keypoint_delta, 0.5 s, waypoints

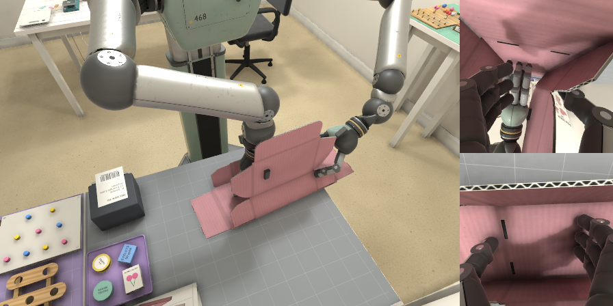R 59 666 434, 1 100 0, 89 -1 46, 101, tips 0 -60 145, 23 59 147, 0 58 147, -23 59 146. L 227 626 477, -75 53 -38, 49 7 -87, 57, tips 0 37 145, 23 -38 147, 0 -38 147, -23 -38 147. Base. Camera 686, -2 77 64, 100 2 0

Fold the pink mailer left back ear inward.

R500510502511498505484501493t500506500i500496501m500500500r500500500 L542507493510498492492460458t500496499i500500500m500500500r500500500 B500500500
